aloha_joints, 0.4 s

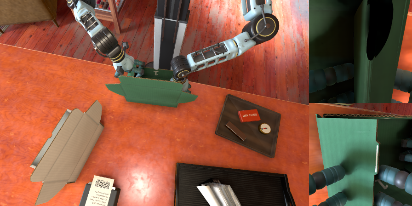R joints 38 32 -46 100 66 -89 -48, 454 -84 108, -4 38 -92, -9 92 38, 32, tips 18 -24 109, 19 24 109, -19 24 109, -19 -24 109. L joints 58 31 -89 90 60 -81 -20, 435 127 -4, -1 10 -99, -11 99 10, 3, tips 19 8 107, 19 -12 106, -19 -12 106, -19 7 106. Torso joints 849. Base. Camera 826 76 744, -38 -7 -92, -22 98 2
[1.015, 0.537, -1.555, 1.574, 1.041, -1.407, -0.357, 0.03, 0.019, 0.008, 0.107, 0.019, -0.012, 0.106, -0.019, -0.012, 0.106, -0.019, 0.007, 0.106, 0.671, 0.564, -0.810, 1.737, 1.159, -1.549, -0.842, 0.28, 0.018, -0.024, 0.109, 0.019, 0.024, 0.109, -0.019, 0.024, 0.109, -0.019, -0.024, 0.109, 0.849, 0.000, 0.000, 0.000]

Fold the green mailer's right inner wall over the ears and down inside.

[0.999, 0.525, -1.569, 1.548, 1.029, -1.388, -0.360, 0.00, 0.019, 0.001, 0.102, 0.019, -0.001, 0.098, -0.019, -0.002, 0.098, -0.019, -0.003, 0.098, 0.702, 0.429, -0.927, 1.648, 1.027, -1.535, -0.768, 0.29, 0.018, -0.025, 0.109, 0.019, 0.025, 0.110, -0.019, 0.025, 0.110, -0.019, -0.024, 0.109, 0.848, 0.000, 0.000, 0.000]
